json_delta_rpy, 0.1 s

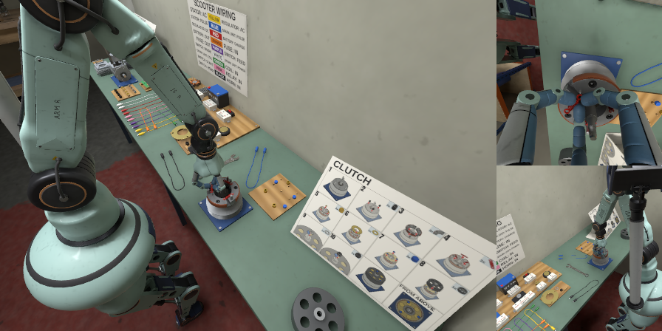R 303 -72 114, -3 -5 -100, 92 -39 -1, 8, tips 0 -14 132, 10 6 132, -10 6 132. Base. Camera 109 -535 736, 41 55 -73, 79 -61 -2

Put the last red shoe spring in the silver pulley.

{"arm": {"position": {"x": 0.0, "y": -1.0, "z": -1.9}, "rotation": {"roll": -0.3, "pitch": 0.0, "yaw": 0.2}, "grip": 0.04}}
